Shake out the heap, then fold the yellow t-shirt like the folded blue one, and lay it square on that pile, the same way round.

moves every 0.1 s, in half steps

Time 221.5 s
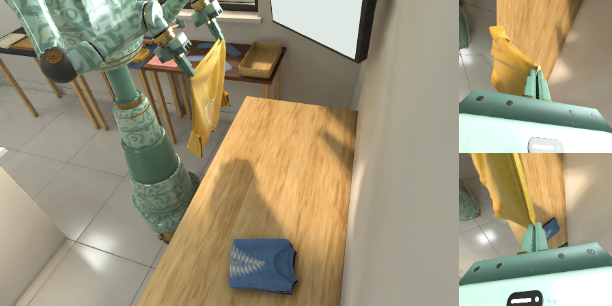C546 R458631471545588488582454468004e379593431 L481631535543588480584453472003e410623583

hold
hold
hold
hold
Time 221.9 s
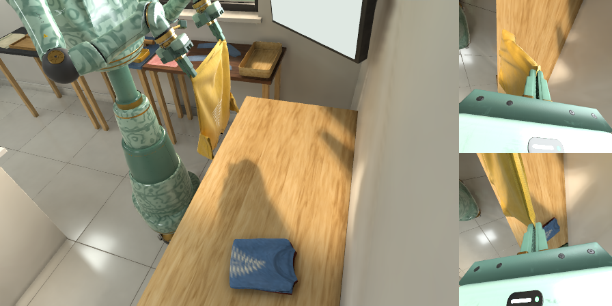C546 R459631471545589488583454468004e378593431 L482631535542588480584453472003e410623583

hold
hold
hold
R500502500 L500502500
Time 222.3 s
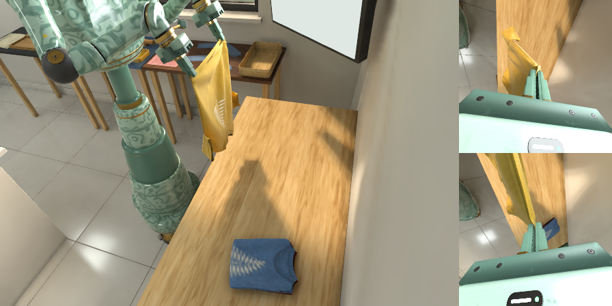C546 R459631470545589488583454468004e378593431 L482631535542588480584453472003e410623583

R498512501e501510497 L498514501e500514500
R498530501e504524495 L498530501e500532500
R500544500e501534494 L498544501e501544502
R500548500e501538497 L500548500e499544503
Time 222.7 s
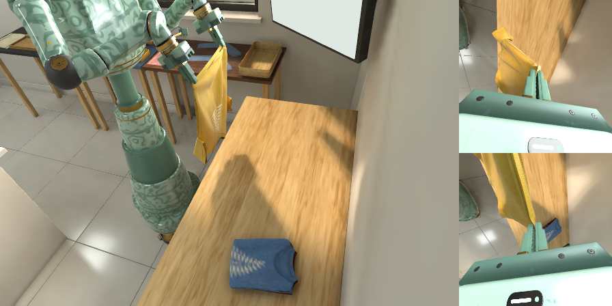C546 R459639471545589488583454468004e379598430 L482639535542588480584453472003e410628583

R500548500e501538497 L500548500e499542503
R500538500e502534496 L500538500e500540500
R498522501e504526495 L498524501e502534492
Re504510495
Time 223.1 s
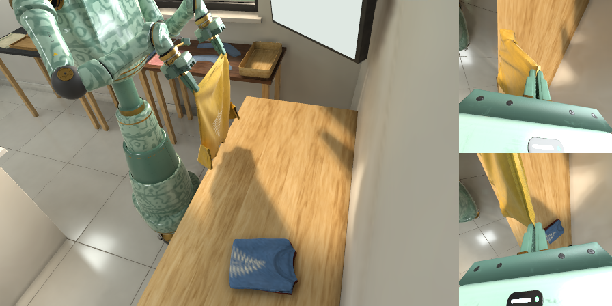C546 R459646471545589488583454468004e379605429 L482647535542588480584453472003e410637583

hold
hold
hold
hold
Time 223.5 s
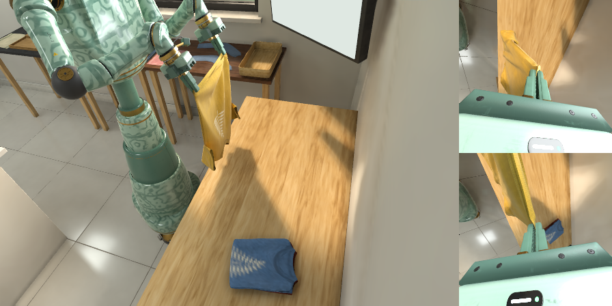C546 R459646471545589488583454468004e380605429 L482646535542588480584453472003e410638583

hold
hold
hold
hold
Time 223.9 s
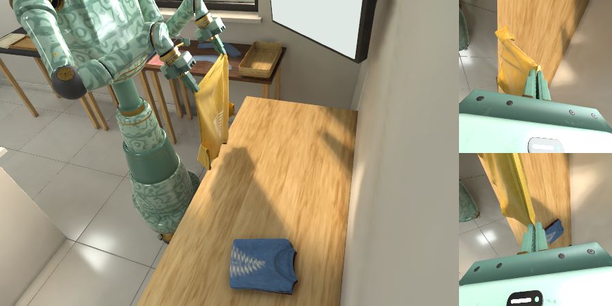C546 R459646471545589488583454468004e380605429 L482646535542588480584453472003e410638583

hold
hold
hold
hold
